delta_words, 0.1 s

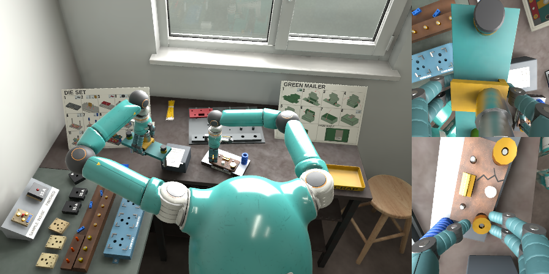R 49 1167 1079, 0 100 -1, -14 -1 -99, 26, tips 0 -23 145, 12 20 146, -12 20 147. L -238 990 976, 0 100 0, 44 0 90, 65, tips 0 41 145, 12 -41 146, -12 -41 146. Base. Camera 1979, 1 69 72, 100 -1 0

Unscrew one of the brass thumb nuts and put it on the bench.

R right 1 near 2 cw 28 close 1t500500500i500499500m500499500 L right 1 up 4 close 15t500453481i500540488m500540489 B500500500
